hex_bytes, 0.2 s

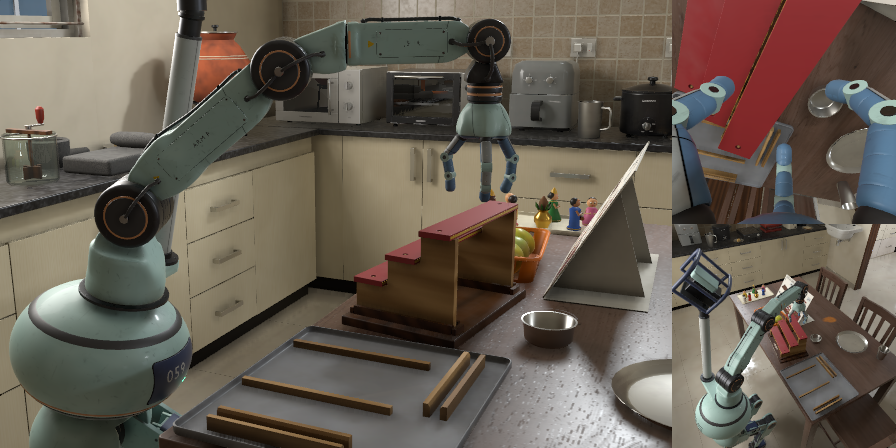R 253 268 1369, 0 100 1, 83 0 -56, 91, tips 0 -58 146, 44 25 147, -44 26 146. Base. Camera 1261, 0 24 97, 100 1 0

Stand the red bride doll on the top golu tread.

8008008008008008005C280080080080080080080080080080E83A800
